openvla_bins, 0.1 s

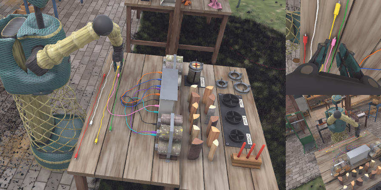R -196 -212 2172, -5 73 68, 99 11 -5, 30. Base. Camera 1405, 5 -73 -68

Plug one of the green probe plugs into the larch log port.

131 113 143 128 128 128 68 128 128 128
